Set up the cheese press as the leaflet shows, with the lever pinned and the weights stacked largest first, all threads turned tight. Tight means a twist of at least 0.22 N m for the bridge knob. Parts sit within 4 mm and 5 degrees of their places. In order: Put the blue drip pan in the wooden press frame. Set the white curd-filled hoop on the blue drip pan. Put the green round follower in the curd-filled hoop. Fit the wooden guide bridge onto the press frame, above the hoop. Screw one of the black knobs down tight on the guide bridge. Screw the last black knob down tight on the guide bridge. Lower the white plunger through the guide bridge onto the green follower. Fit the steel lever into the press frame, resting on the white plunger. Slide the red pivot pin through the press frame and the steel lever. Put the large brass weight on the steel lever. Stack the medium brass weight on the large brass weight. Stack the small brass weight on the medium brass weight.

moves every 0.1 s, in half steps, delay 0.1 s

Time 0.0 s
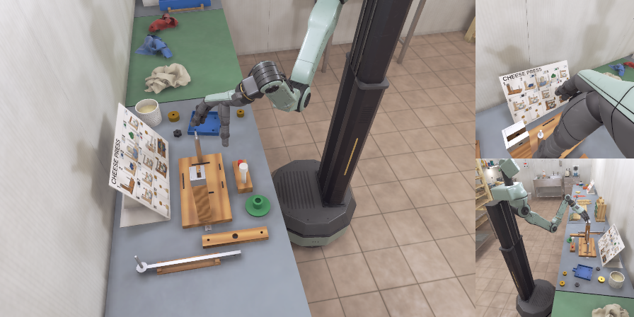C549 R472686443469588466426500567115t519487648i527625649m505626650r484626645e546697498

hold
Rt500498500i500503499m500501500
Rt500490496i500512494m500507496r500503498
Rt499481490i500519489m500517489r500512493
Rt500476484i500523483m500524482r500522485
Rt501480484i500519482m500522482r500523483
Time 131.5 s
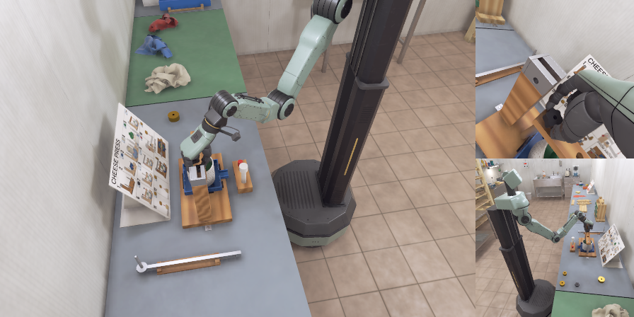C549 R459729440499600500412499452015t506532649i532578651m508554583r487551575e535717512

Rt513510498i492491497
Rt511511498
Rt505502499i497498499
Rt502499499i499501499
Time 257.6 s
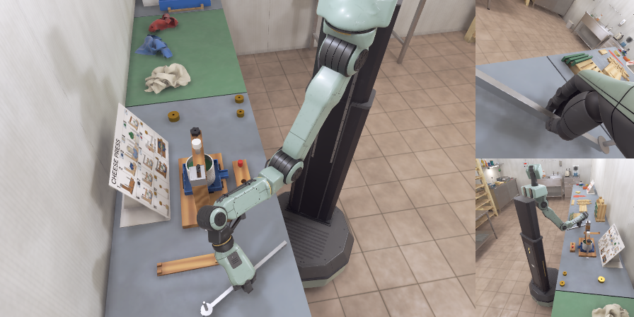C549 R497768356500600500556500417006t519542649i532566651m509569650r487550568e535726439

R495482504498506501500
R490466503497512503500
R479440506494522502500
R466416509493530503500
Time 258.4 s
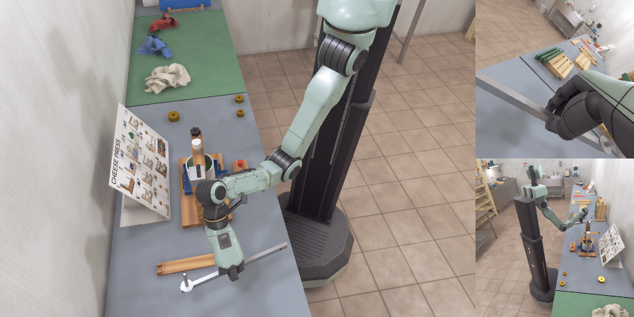C549 R486744359495600493528494404006t519542649i532566651m509569650r487552567e533726442

R463406509493534503500t506528489m498486493
R465408510491534505500
R465408510491534505500
R465408510493532503500
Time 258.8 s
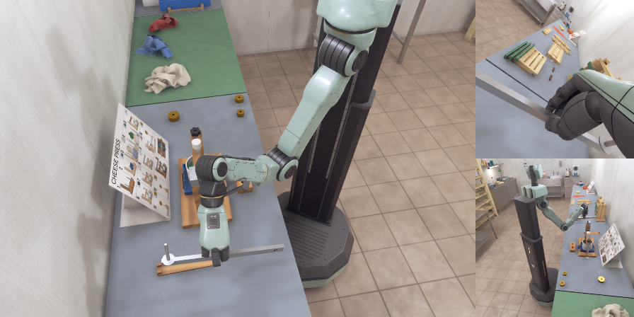C549 R478725361490599488502488401006t519542649i532566651m509568650r487552567e529724441

R463406509493532503500
R463406509492534506500
R465406510492534506500
R465404510491532505500
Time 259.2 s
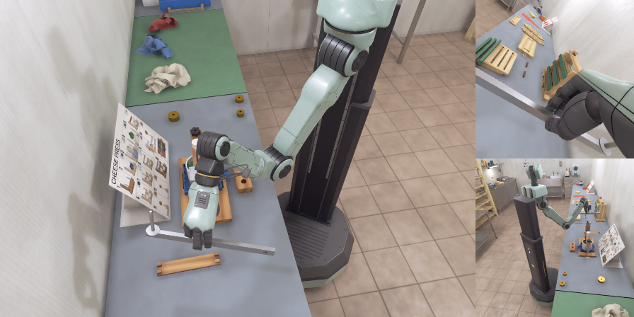C549 R469705362484598486477482404006t520542649i532566651m509568650r487552567e523718436

R463404509491532505500
R466410509494532505500
R475432507495524504500
R488456504497516503500
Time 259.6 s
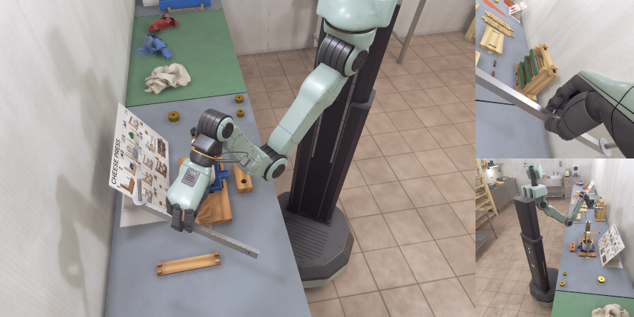C549 R461686364477596484456476414006t520542649i532566651m509568650r487552567e517710430

R497480503498508501500
hold
R501494502
hold
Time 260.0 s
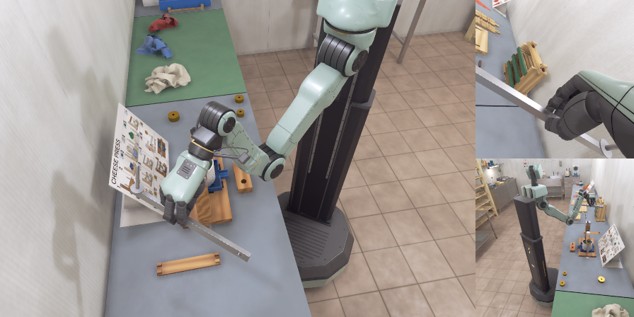C549 R459683364476596484451474416006t520542649i532566651m509568650r487552567e517709430

hold
hold
R503494503
R503492503
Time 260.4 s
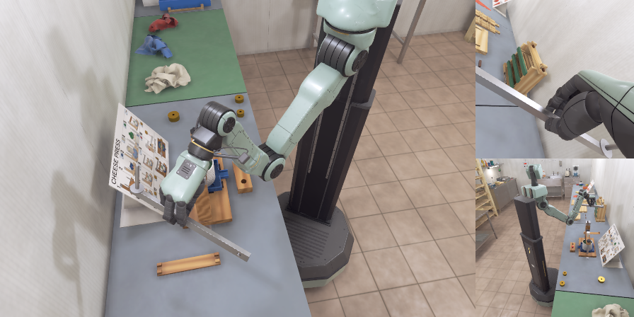C549 R459683364476596484452474416006t520542649i532566651m509568650r487552567e517709430

R503492503
hold
hold
B498500499
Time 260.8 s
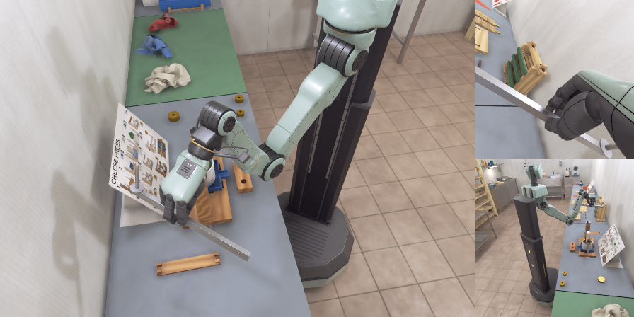C549 R459683364476596484452474416006t520542649i532566651m509568650r487552567e517709430

B491500497
B482500494
Rt506529488 B472500491
B464500488
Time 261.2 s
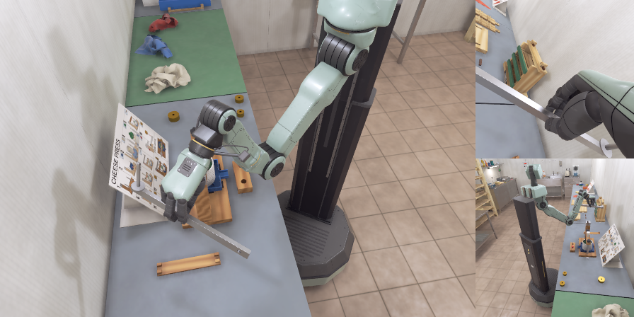C549 R460684370476596485451475417006t520542649i532566651m509568650r487552567e519709437

B456501485
B450501483
B446501484
B443501483
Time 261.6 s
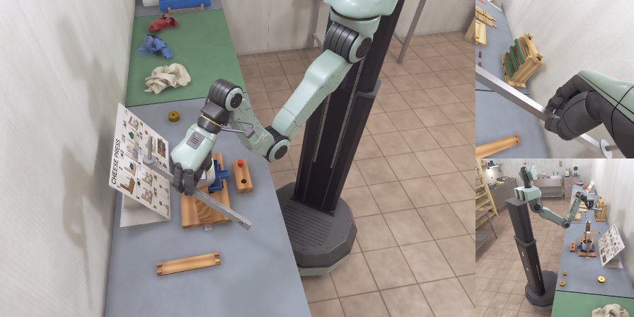C549 R463683394475596486447474419006t521542649i532567651m509568650r487552567e526709459

B441501482
B440501482
B442501482
B445501483
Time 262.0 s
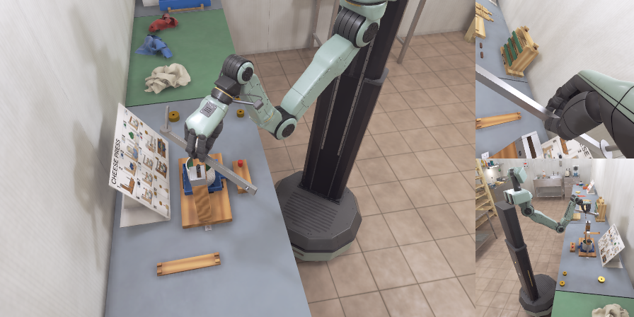C549 R470683429474596487442474423006t521542649i532567651m509568650r487552567e535709486

B449501484
B455501486
B463500489
B471500492
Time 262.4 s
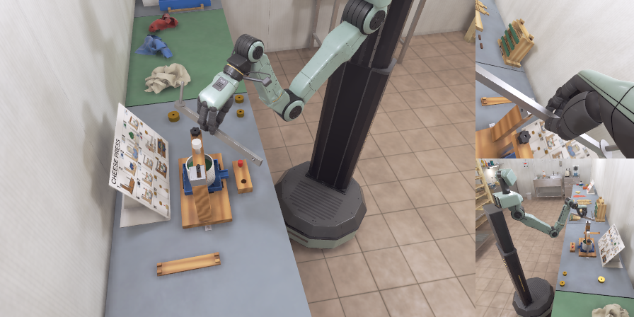C549 R476683450474596488439474425006t521542649i532567651m509568650r487552567e544709506

B480500493
B490500496
hold
hold
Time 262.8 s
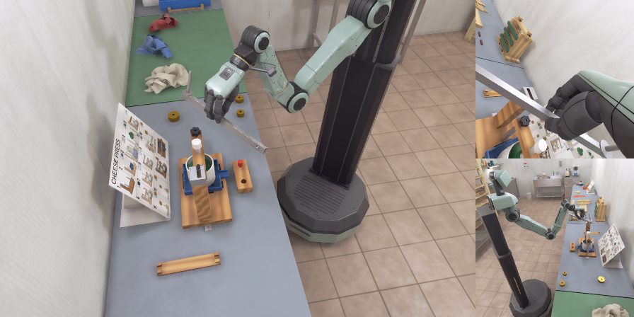C549 R478683458473596489438474426006t521542649i532567651m509568650r487552567e546709512

hold
hold
hold
hold
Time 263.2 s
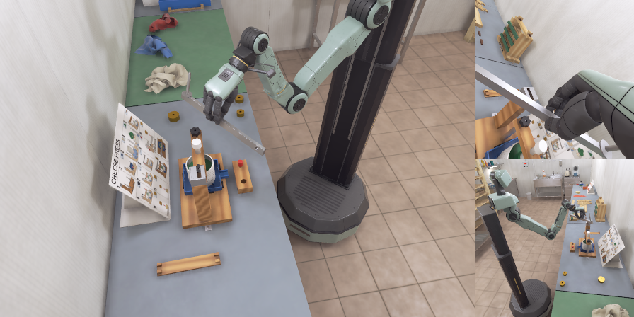C549 R478683457474596489438474426006t521542649i532567651m509568650r487552567e546709512

hold
hold
R497496503498506501500
R489498509497514503500
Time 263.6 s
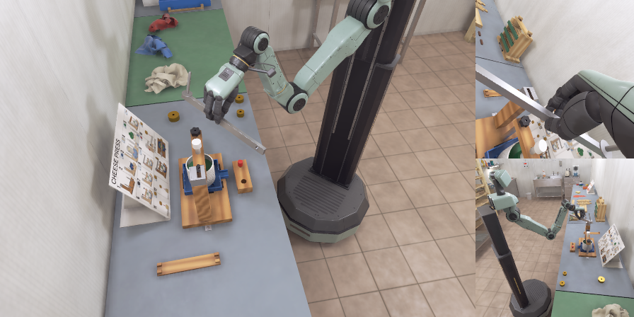C549 R477683458473596489436474427006t520542649i532567651m509568650r487552567e547709512

R477504513495524504500
R466508515494530505500
R461512516492532506500
R463512517492534506500
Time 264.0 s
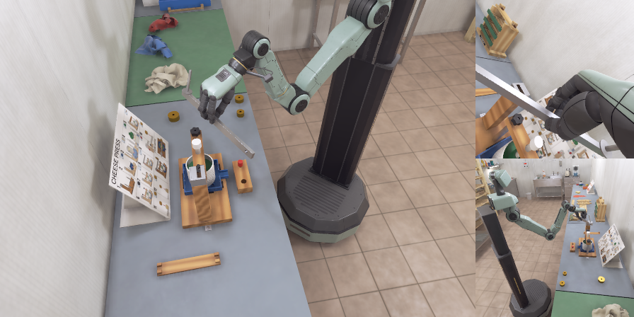C549 R471686460469595491426470441006t521542649i532567651m509568650r487552567e550712512

R464512516492536506500
R466512515492536506500
R466516515492536506500
R464520513493534508500
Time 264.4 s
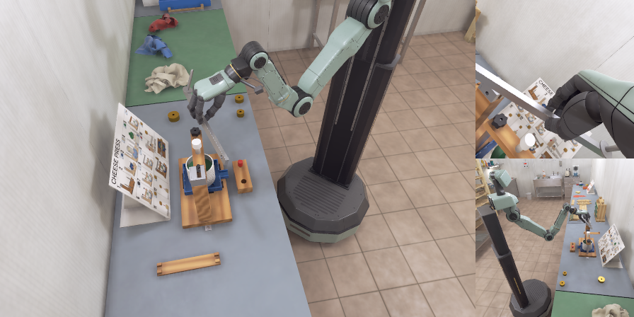C549 R462690464463593494414464464006t521542649i532567651m509568650r487552567e553715511

R469530512493534508500
R475538510492532506500
R487538506494524505500
R497530503497516505500
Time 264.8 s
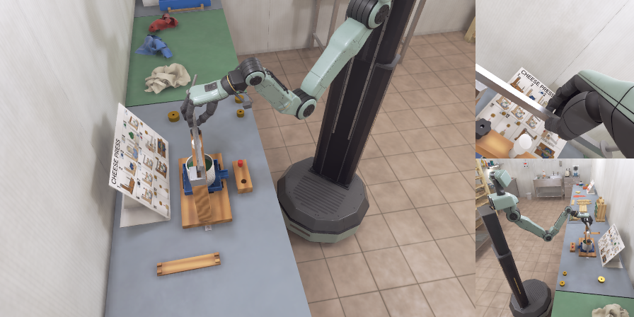C549 R455699466458591499410459489006t521542649i532567651m509567650r487552567e557718511

R501516502m498488494
hold
hold
hold
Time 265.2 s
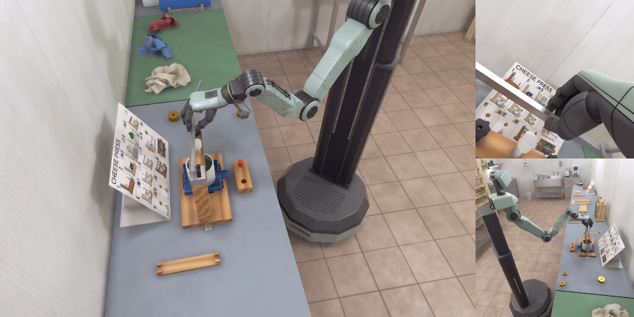C549 R455702466457590500410457492006t521542649i532567651m508567650r487552567e559719511

R504492502500496497500
R504492502500492497500
R503492503502490499500
R503492503502488499500
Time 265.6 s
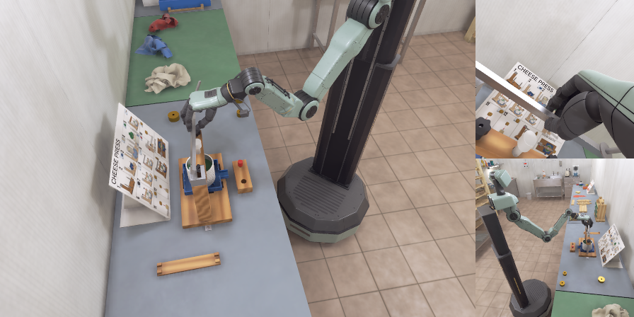C549 R455702466458591499410459489006t521542649i532567651m508567650r487552567e558719512

R503492503
hold
hold
hold
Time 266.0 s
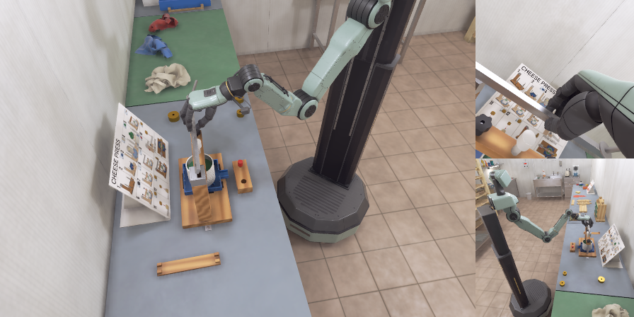C549 R455701467459591497410459485006t521542649i532567651m508567650r487552567e558719513

R503500500
R503506500
R504510502
R507508502502500499500
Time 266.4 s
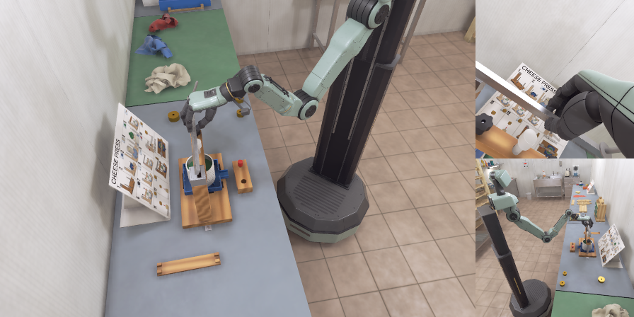C549 R455703467459591497410459485006t521542649i532567651m508567650r487552567e559720514

R513504503
R515498503502500496500
R513496503501500494500
R508496501501500494500
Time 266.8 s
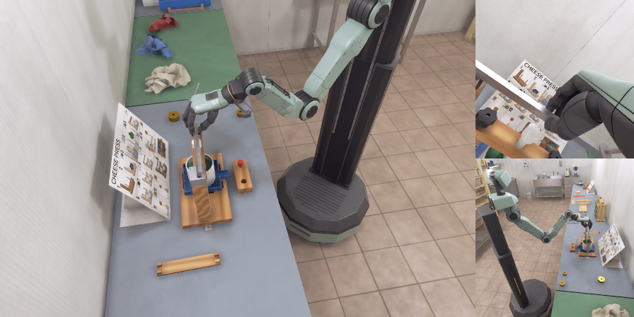C549 R457705467461592498409461484006t521542649i532567651m508567650r487552567e559721514

R503498500501500489500i495484494m499490495
R499498498503500485500
R497498500503502482500
R497498500503502482500
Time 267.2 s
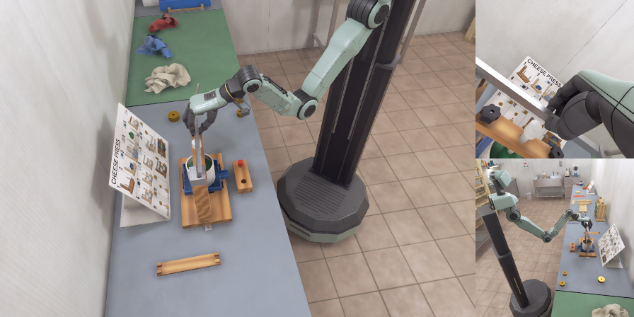C549 R457706467471596500405472484006t521542648i531568651m508568650r487552567e555717512

R497496500502500483500
R497496500502500483500
R496496498503500485500
R494500499503502485500t504528489m499488494
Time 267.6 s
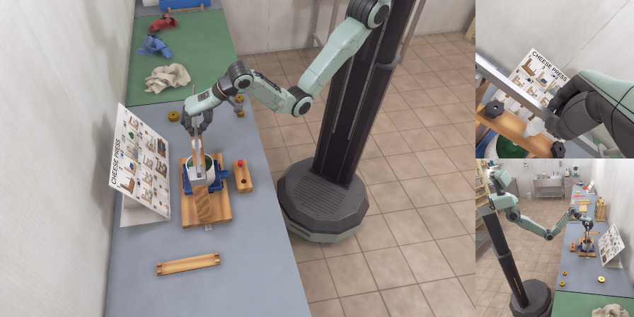C549 R456708467484599502403484484006t521542648i530568651m508568650r487552567e549711510

R492508499502502483500
R490518500497500484500
R493520501497500490500
R499518498496500495500
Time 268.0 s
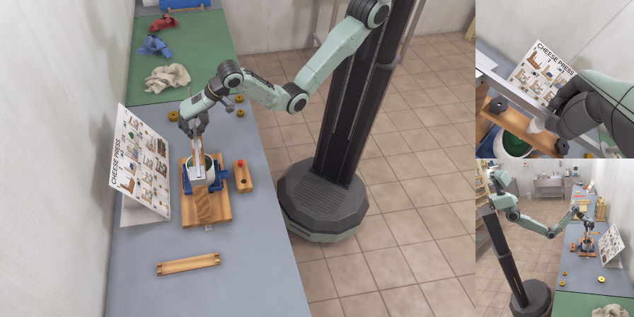C549 R454712466494600502401495484006t520542649i530567651m508568650r487552567e546708510

R502510496496500498500
R505506493
R503500495
R502498499
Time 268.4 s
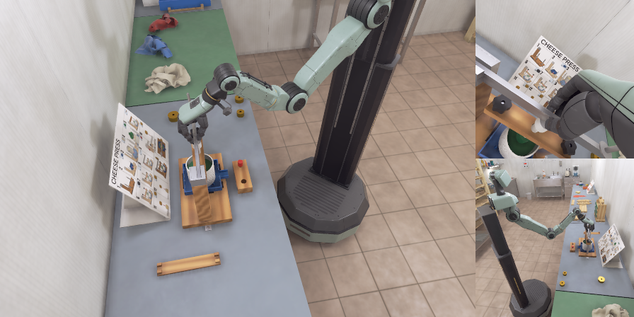C549 R455715465496600500401496484006t520542649i530567651m508568650r487552567e546708510

hold
hold
R502494499
hold
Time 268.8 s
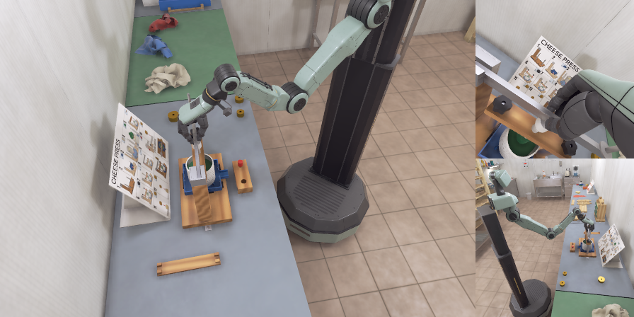C549 R455715465496600500401496484006t520542649i530567651m508568650r487552567e546708510

hold
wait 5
Rt504527490i498485494m499489494
R503498500t502513496i499493497m500495497
Rt500500499i499500500m501500500
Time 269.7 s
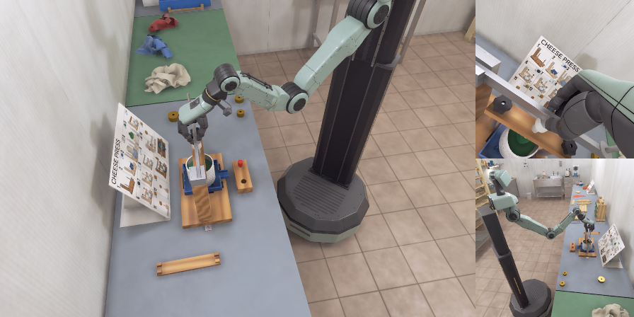C549 R454715465496600500401496484006t520542649i531567651m508568650r487552567e546708510

R502498499t500500499i499501500m500501500
Rt500500499
Rt500501500i500501500m499501500
Rt500499500i500502500m500502500
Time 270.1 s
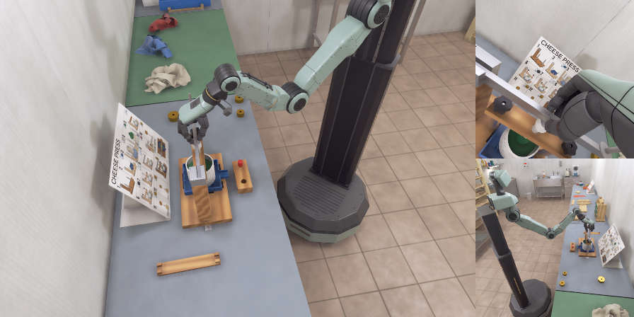C549 R455714465496600500401496484011t519540648i530569651m508570651r487552567e546708510

Rt500496500i500506500m500506500r500499501
Rt500492500i500510499m500508499r500498505
Rm500507499r500497508
Rt500497500m500504500r500497508
